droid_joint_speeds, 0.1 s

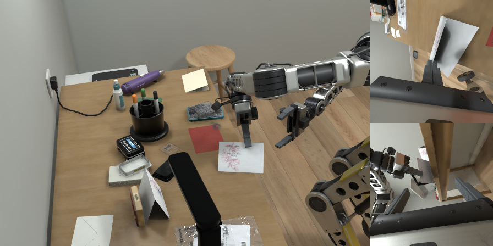R joints 32 11 -88 88 -139 -10 -98, 297 221 0, 18 98 0, 0 0 -100, 110. L joints 99 56 -124 102 86 -111 79, 321 409 62, -50 56 -66, 33 -58 -74, 0. Torso joints 315. Camera -263 1495 998, 50 -66 -57, -82 -57 -6

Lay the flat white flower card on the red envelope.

[0.00, 0.00, 0.00, 0.00, 0.00, 0.00, 0.00, 0.00, 0.08, 0.04, 0.03, 0.06, 0.03, -0.09, -0.01, 1.00, 0.000]
